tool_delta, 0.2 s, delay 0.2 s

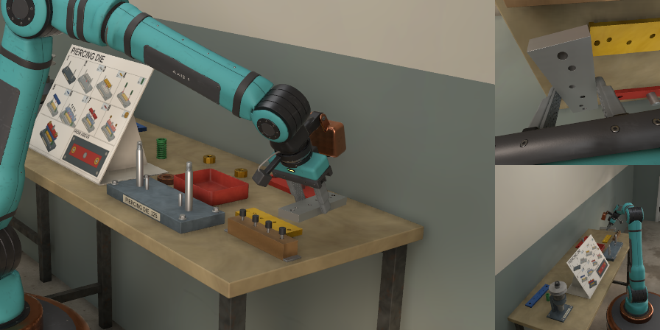R 143 515 1527, 33 87 37, -75 0 66, 50. Base. Camera 590, 1 28 96, 100 -3 0

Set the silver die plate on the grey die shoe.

R498601443483500470490 B500500500
